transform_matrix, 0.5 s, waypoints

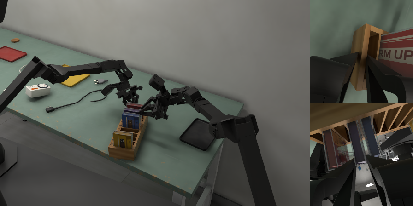R 453 63 918, -19 84 -51, -98 -21 2, 16. L 522 124 850, -27 -48 -84, -93 -10 35, 13. Camera -352 -336 1603, 75 32 -58, 40 -92 2
right matrix: 0.086 -0.978 -0.188 0.453 -0.501 -0.206 0.840 0.063 -0.861 0.022 -0.508 0.918; gripper: 0.016
left matrix: 0.256 -0.929 -0.266 0.522 -0.871 -0.103 -0.481 0.124 0.419 0.355 -0.836 0.850; gripper: 0.013

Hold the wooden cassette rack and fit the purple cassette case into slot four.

right matrix: 0.085 -0.979 -0.187 0.455 -0.503 -0.204 0.840 0.064 -0.860 0.022 -0.510 0.915; gripper: 0.031
left matrix: 0.256 -0.929 -0.266 0.521 -0.871 -0.103 -0.481 0.123 0.419 0.355 -0.836 0.850; gripper: 0.003
